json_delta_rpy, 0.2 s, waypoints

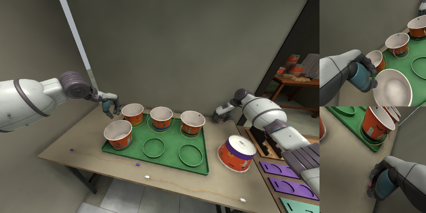R 869 -495 828, 12 -24 -96, 20 95 -22, 34, tips 22 31 153, 34 85 154, 9 86 154. L 708 270 1024, 0 0 -100, -94 34 1, 18, tips 21 -38 153, 34 -77 155, 9 -77 155. Base. Head 0 35. Camera 222 0 1415, 82 0 -57, 0 -100 0

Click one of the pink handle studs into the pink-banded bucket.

{"right": {"position": {"x": -0.6, "y": -1.6, "z": -0.1}, "thumb": {"thumb_x": 0.1, "thumb_y": -0.3, "thumb_z": 0.1}, "index": {"index_x": 0.0, "index_y": -0.2, "index_z": -0.3}, "middle": {"middle_x": 0.0, "middle_y": 0.1, "middle_z": 0.0}}, "left": {"position": {"x": 0.0, "y": 0.0, "z": 0.1}, "thumb": {"thumb_x": 0.0, "thumb_y": 0.0, "thumb_z": 0.1}, "index": {"index_x": 0.0, "index_y": 0.7, "index_z": 0.1}, "middle": {"middle_x": 0.0, "middle_y": 0.7, "middle_z": 0.1}}}
